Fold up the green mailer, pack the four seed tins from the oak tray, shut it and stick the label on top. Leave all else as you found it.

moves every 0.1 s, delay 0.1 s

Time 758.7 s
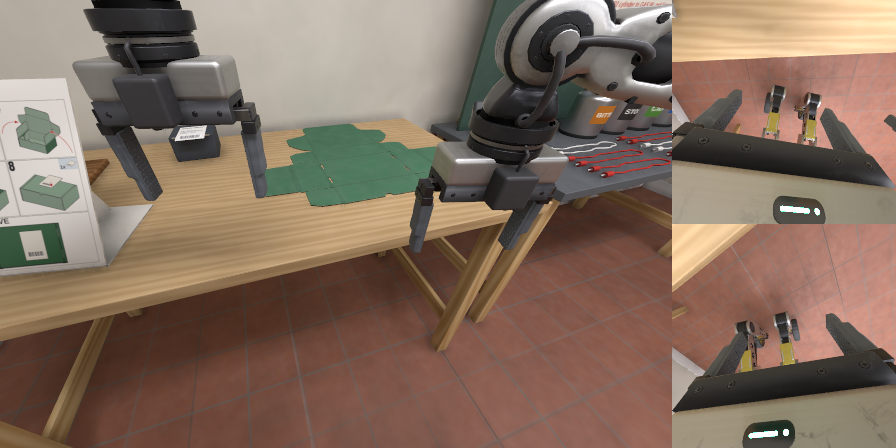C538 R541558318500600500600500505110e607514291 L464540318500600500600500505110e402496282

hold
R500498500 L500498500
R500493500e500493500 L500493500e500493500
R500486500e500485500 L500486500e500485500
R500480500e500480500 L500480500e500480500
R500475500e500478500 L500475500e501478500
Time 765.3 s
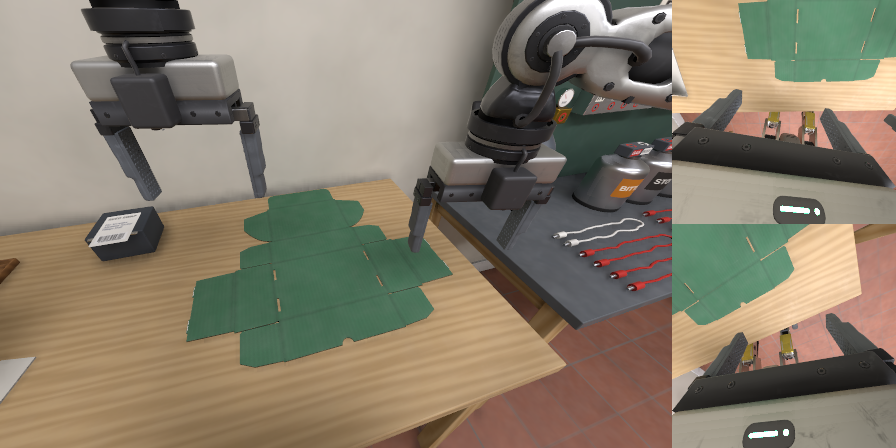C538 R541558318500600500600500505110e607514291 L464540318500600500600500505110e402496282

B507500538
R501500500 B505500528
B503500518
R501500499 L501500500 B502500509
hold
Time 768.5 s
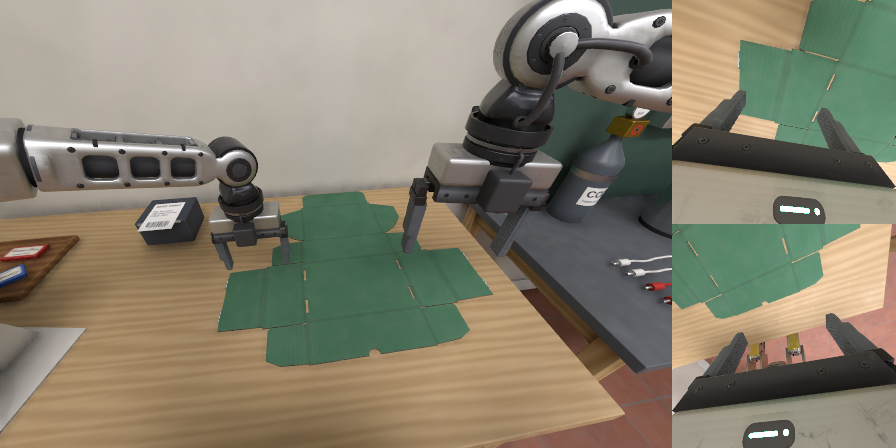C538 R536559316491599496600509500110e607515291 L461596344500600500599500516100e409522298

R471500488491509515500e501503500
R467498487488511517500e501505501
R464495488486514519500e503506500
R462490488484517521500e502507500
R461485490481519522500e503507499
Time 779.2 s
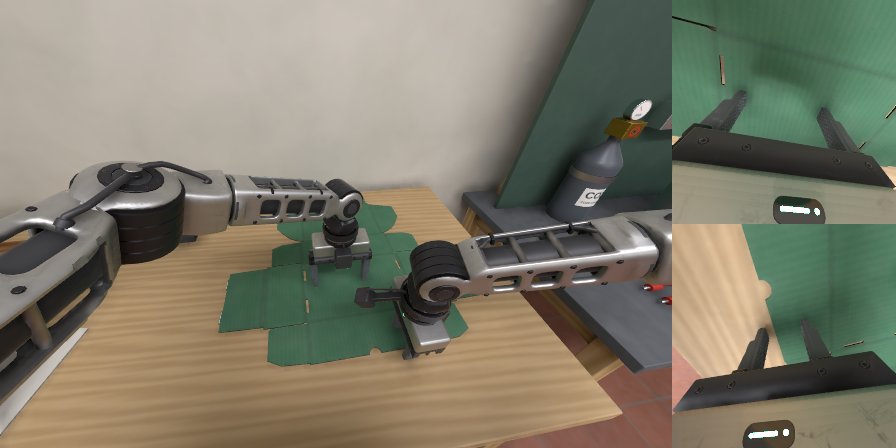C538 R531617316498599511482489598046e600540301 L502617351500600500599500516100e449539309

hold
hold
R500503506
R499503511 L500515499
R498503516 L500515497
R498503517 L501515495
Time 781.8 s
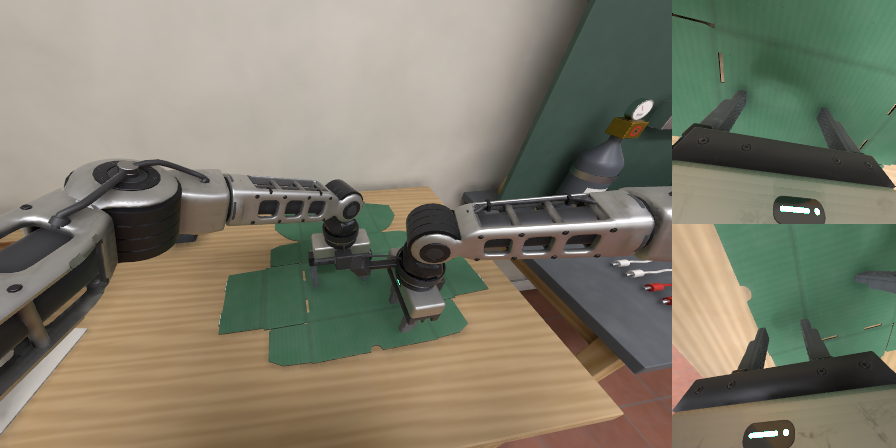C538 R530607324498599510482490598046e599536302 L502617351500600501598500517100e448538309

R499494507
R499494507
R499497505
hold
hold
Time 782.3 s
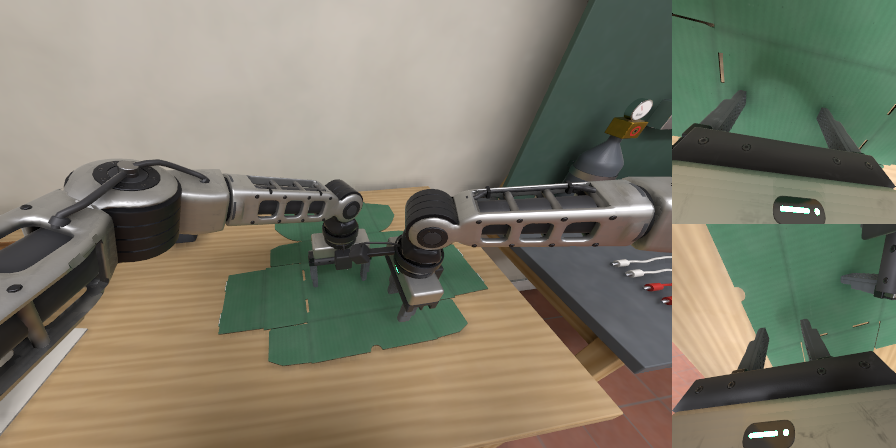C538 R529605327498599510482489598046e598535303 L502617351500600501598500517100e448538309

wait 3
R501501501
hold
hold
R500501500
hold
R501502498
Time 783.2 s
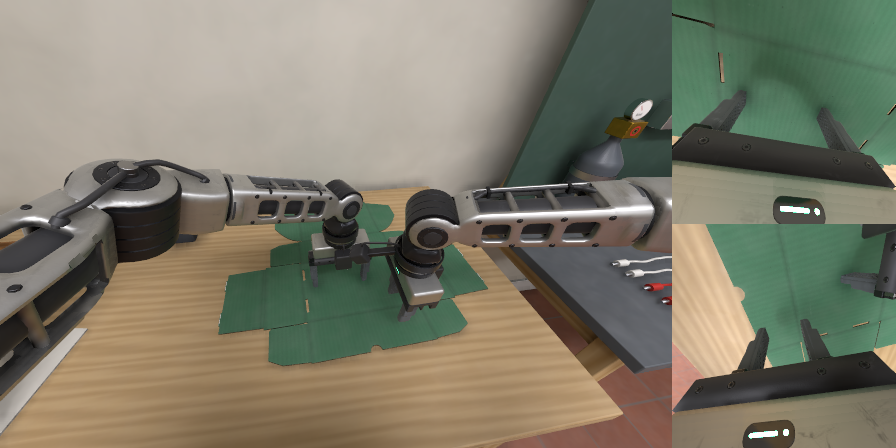C538 R529605327498599510482489598046e598535302 L502617351500600501598500517100e448538309

R505506482500499500500e507500495
R508511467500498500500e510500492
R506520475e508508494
R502527492
R500520500499500500500
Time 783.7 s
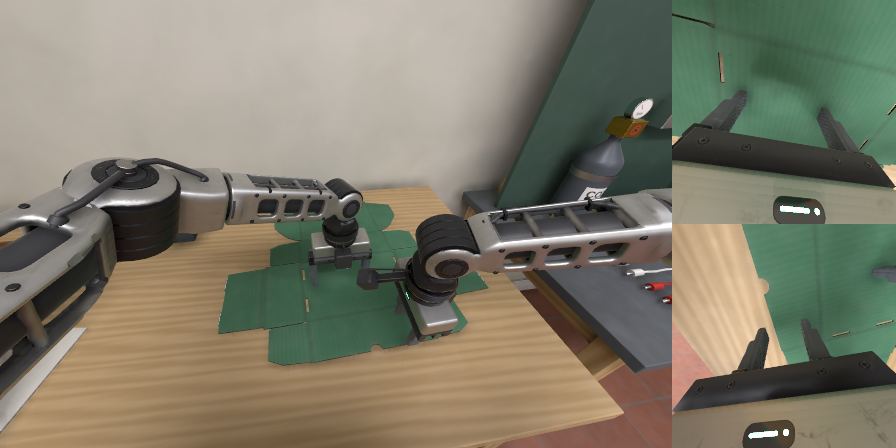C538 R532610317498599511480489597046e601537300 L502617351500600501598500517100e448538309

hold
R500501501
hold
R500501501 L501515495
R500504501 L500515499499499499500
R500507501 L498515503499498499500
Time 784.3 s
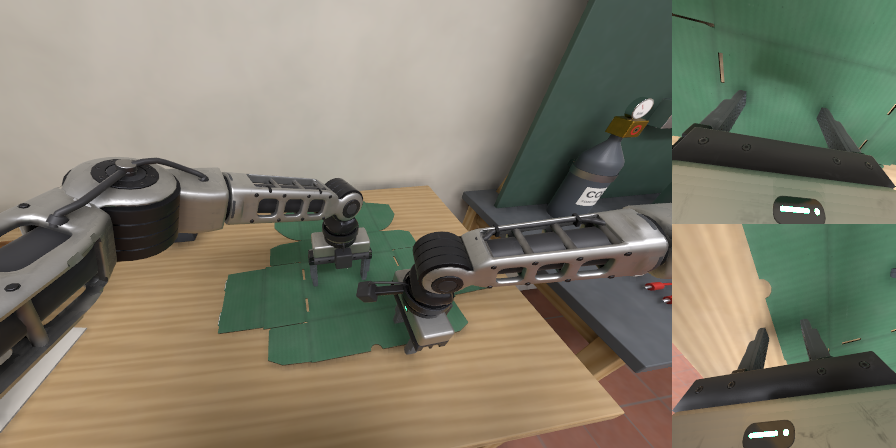C538 R532614317498599510480489597046e601538300 L502617351500600501598500517100e448538309

R500509502
R500508502 L498515504
R500505502
R500503502
hold
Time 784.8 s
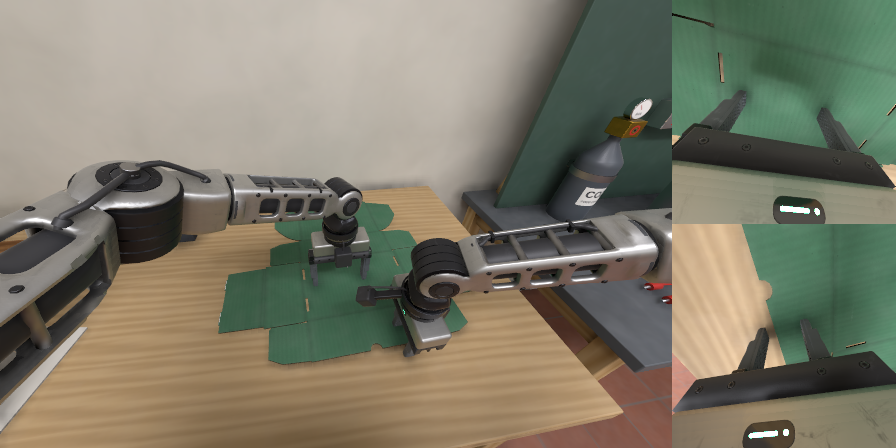C538 R532616317498599510480490597046e601540301 L502617352500600500598500518100e449539310

L498515503
R500503503
R499503507
R498504512 L498515502
R497503518 L499515499
R497503521 L500515495
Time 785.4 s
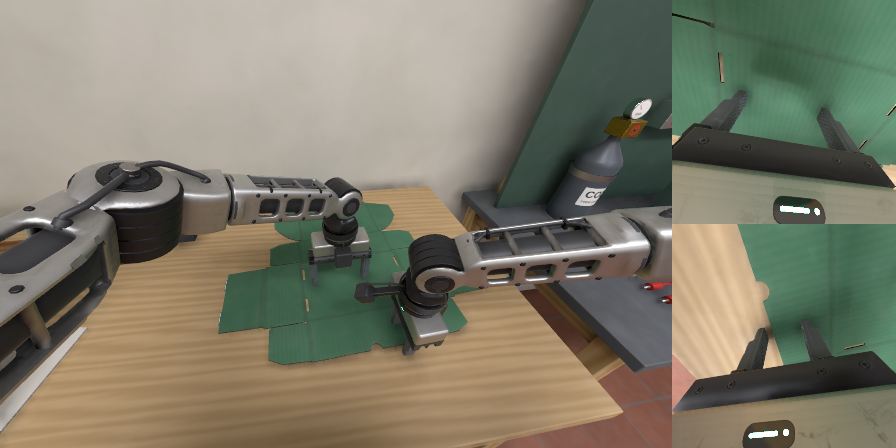C538 R531616319498600509480491598046e600540302 L502617352500600500598500518100e449539310

R498502515 L500515494
R498501514
R498500513504500501500
R498498513
R498497512
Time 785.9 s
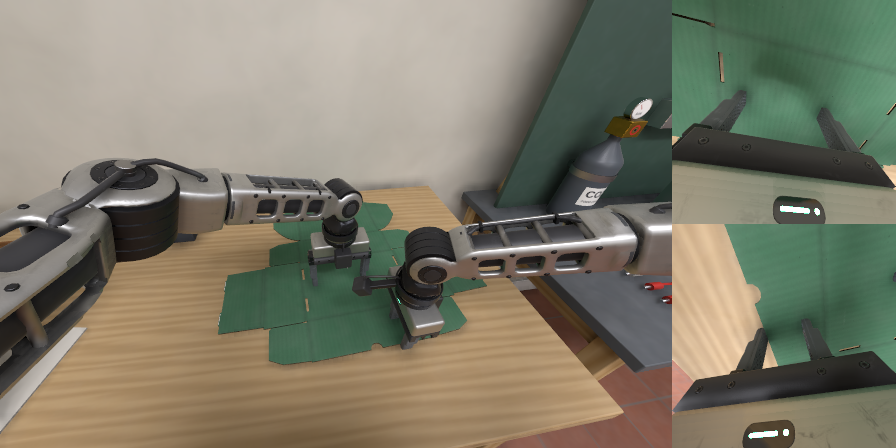C538 R531616321499600507479493598048e598540302 L502616351500600502598500519100e448538309

R497495511
R497494510
R497493510
R497493510
R497493510
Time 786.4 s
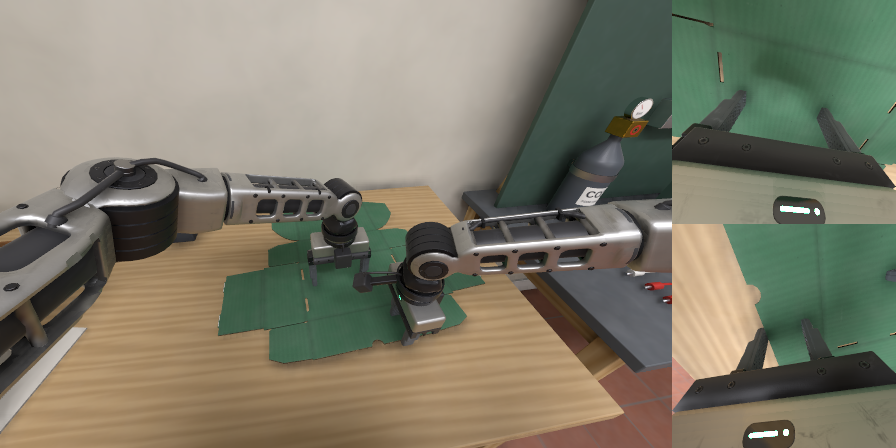C538 R531614322499600507479493598048e599538302 L502617352500600502598500519100e448538309

R497493510
R497492511
R497492511
R497492512
R496492512
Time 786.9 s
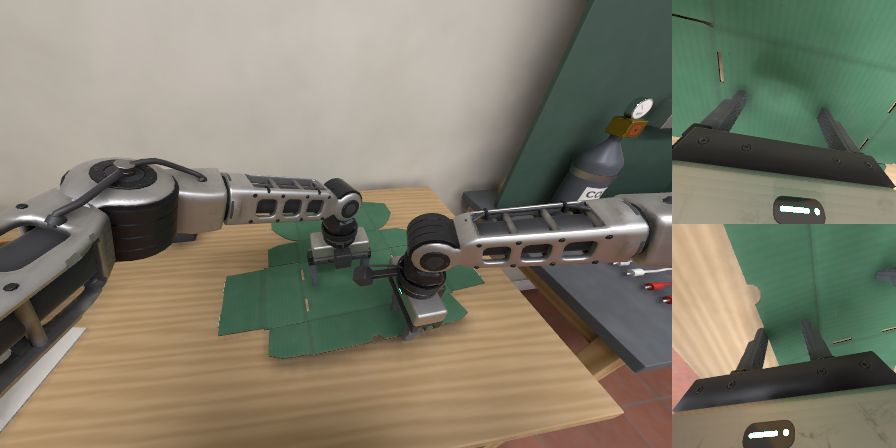C538 R531611322499600507479493598048e599537302 L502617352500600502598500519100e448538309

R496492513
R496492513
R496492514
R496492514
R496493515
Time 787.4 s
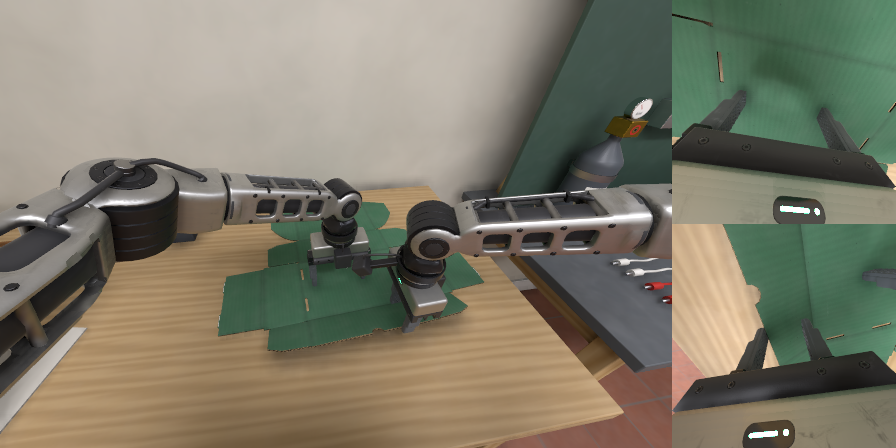C538 R530607325499600507479492597048e598535303 L501617352500600502598500519100e448538309

R497494515e497492503
R498494513e498493502
R499496510 L501515493498500499500
hold
hold
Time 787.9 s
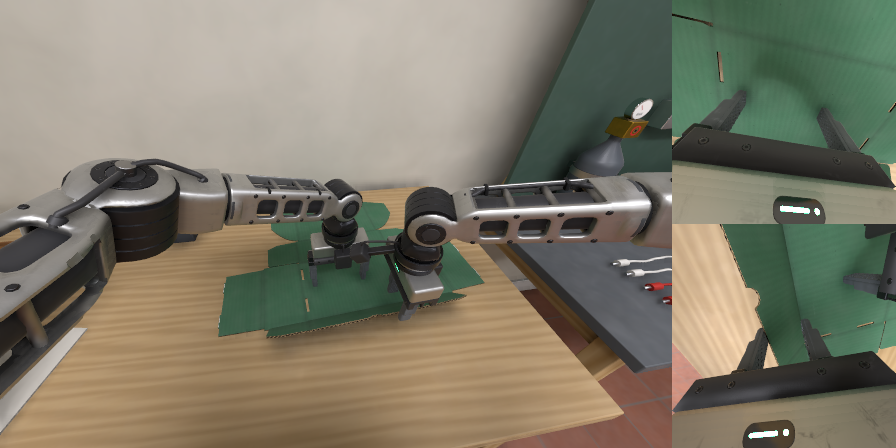C538 R529605328498600509480491597047e598533303 L502617351500600502598500519100e448538309

hold
R508496488501499500460 L500517498498498499500
R516494472500497500460 L498519502498496499500
R521502464495497499465 L497519503
R520516466490499498500
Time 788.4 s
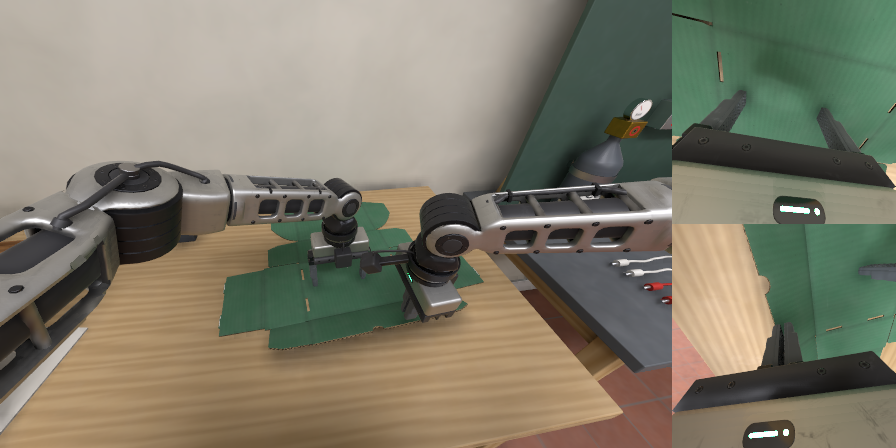C538 R535604318498600507477493597000e604533298 L502617352500600500598500521100e448539310

R514529480492500498500
R509534497
R504523507
R501506511499500500500
R499490513e498490503
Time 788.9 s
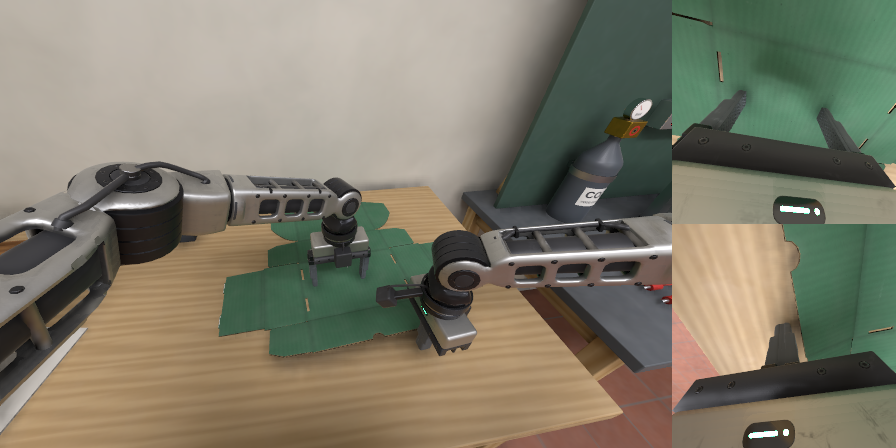C538 R539615314500600500477500597000e606538297 L502617352500600500598500521100e449539310

R498479516
R495475522
R493477529
R493485532
R493493532
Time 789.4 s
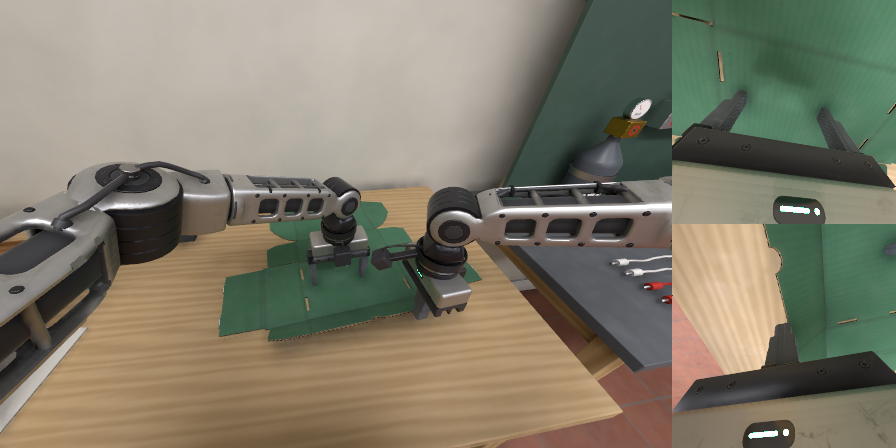C538 R537603324501600498476502597000e602532300 L501617353500600501597500523100e448539310

R492499532
R493503532
R493508534
R493512536 L499519499
R494517532
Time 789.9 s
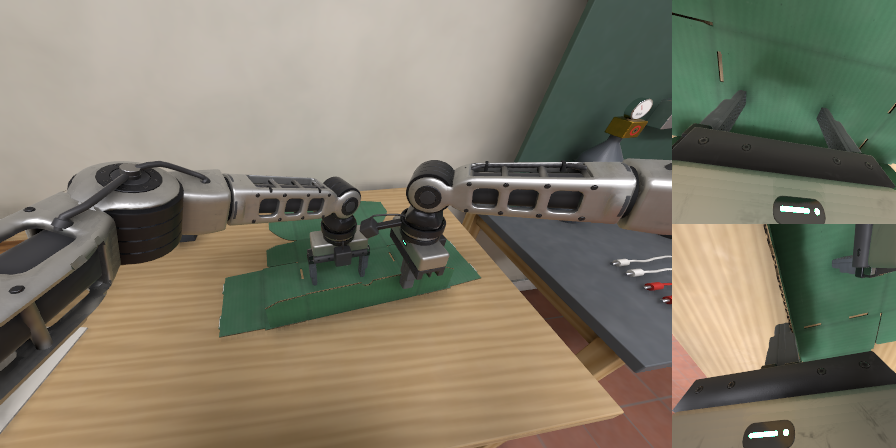C538 R533603340500600499476501597000e594533305 L501617353500600501597500523100e449539310

R496521525e484506509
R498522517e487507507
R501517508500500500520 Le500506499
R513508489502500500500
R526500474505501501536
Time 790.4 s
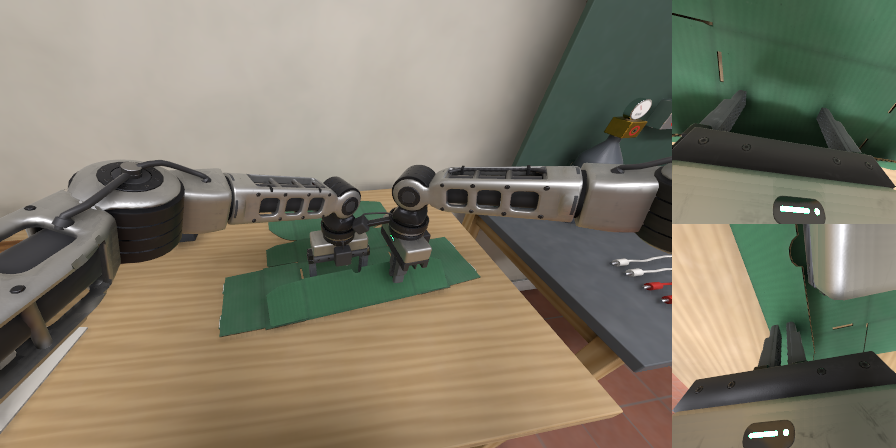C538 R533608345499600501476498597020e593535307 L501617353500600501597500523100e450539310

R536501463504501501500
R538503463504500501519
R538508467503500500500
R539511473503500501515
R536511483503500501500
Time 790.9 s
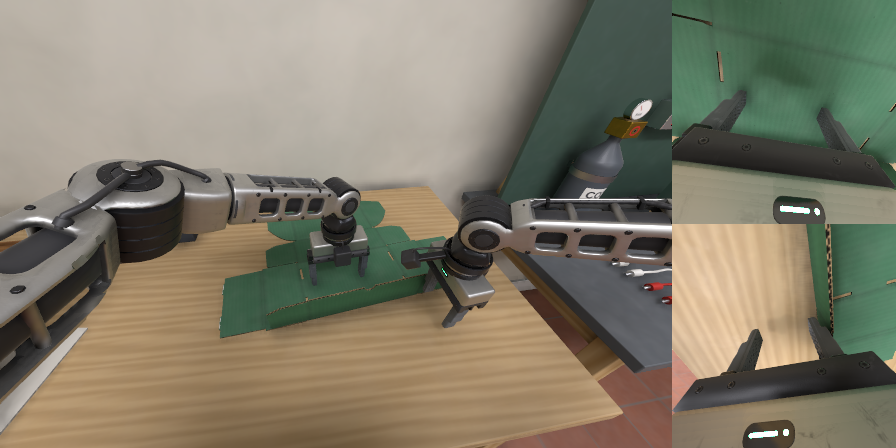C538 R554610326497599510476490597080e615535287 L501617353500600501597500523100e449538310

R531510494504500501510
R518509510505500501500
R504507523505500501500
R492504531
R485502533501500500500e483498526
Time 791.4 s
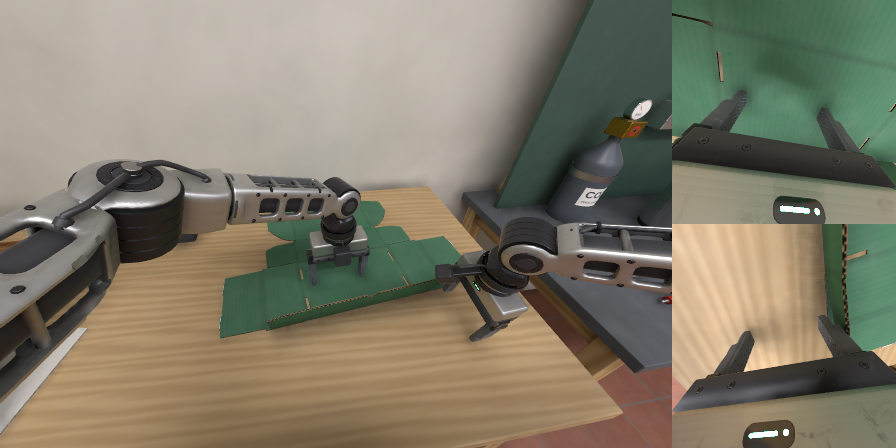C538 R560613332495598518477481595090e618537283 L501617353500600501597500523100e449538310

R477502527
R470501517
R467500504497500499500
R468500494494500499500
R469500490491500498497
